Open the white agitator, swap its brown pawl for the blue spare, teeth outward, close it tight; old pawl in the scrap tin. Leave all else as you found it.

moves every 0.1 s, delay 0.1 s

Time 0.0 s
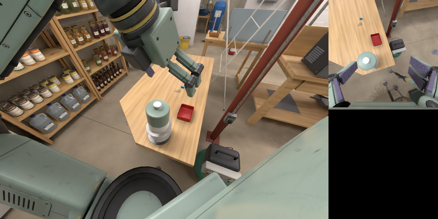C549 R505541313536588532578490439120e413541272

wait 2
B500502498
B501504496
B502506494
B502508493
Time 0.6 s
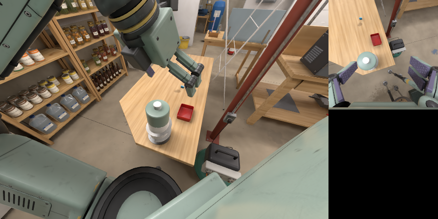C549 R505541313536588532578490439120e413541272

B503510491
B503511489
B504513487
B504515486
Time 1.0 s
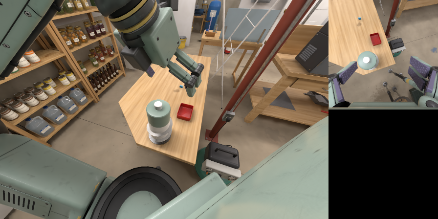C549 R505541313536588531578490439120e413541272

B505516484
B505518482
B505520480
B506522479
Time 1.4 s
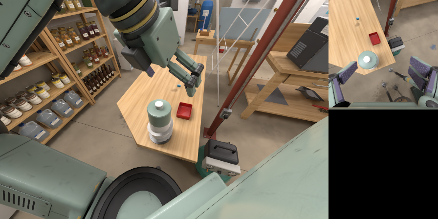C549 R505541313536588531578490439120e414541271

B507523477
B507524476
B508527474
B508528472
